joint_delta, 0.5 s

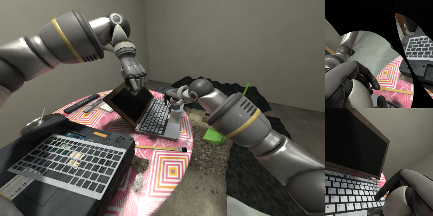R joints 117 8 -63 86 52 -56 11, 795 175 85, 15 25 -96, 52 81 29, 7, tips 13 25 105, 13 53 106, 6 37 62, -8 34 55, -18 33 50. L joints -29 120 97 94 133 -102 -72, 659 257 203, -10 7 -99, 46 89 2, 5, tips 14 -27 90, 15 -52 91, 5 -36 63, -8 -33 56, -17 -33 50. Torso joints 6. Camera 412 35 387, 72 32 -61, 40 -91 0

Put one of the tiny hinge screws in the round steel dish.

R501500500500500500500499t500501500i500500500m500500500l500500500 L490623455396482405333501t500501500i500500500m500500500r500500500l500500499
